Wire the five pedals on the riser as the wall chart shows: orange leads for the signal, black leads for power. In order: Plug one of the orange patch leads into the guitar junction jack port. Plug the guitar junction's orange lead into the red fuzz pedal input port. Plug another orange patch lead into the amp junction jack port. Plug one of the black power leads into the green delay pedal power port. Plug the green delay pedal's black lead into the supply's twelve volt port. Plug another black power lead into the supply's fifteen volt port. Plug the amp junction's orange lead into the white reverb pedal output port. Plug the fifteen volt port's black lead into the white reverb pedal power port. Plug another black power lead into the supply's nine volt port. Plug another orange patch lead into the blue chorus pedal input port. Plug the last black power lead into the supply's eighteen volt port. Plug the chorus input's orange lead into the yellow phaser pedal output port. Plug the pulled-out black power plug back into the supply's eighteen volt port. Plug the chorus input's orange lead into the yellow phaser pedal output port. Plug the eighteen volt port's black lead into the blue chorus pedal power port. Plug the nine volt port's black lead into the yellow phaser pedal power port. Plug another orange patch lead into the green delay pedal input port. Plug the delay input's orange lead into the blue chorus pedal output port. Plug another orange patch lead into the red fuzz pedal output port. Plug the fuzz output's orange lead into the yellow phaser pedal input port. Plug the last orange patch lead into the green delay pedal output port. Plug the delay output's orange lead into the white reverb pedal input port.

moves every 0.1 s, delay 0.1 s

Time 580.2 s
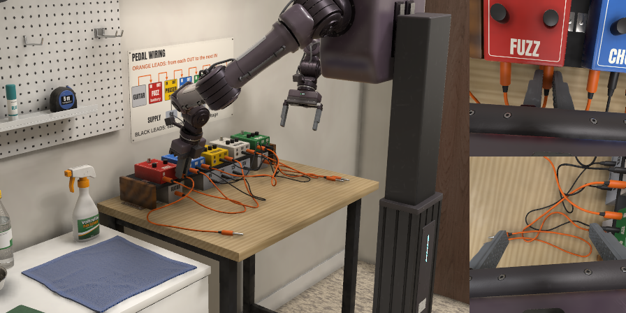C516 R553638819479588458411500546110e634555821 L456659747476595520563500578013e489573660

R501499498
hold
L501499498
hold
hold
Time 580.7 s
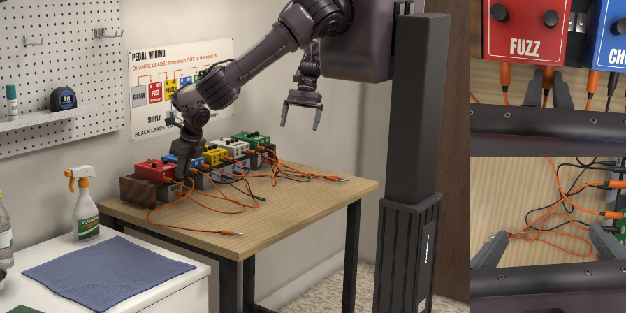C516 R554638819479588458411500546110e634555821 L456659747476595520563499578013e489573660

hold
L501499498500500500510
L501499498500500500507
hold
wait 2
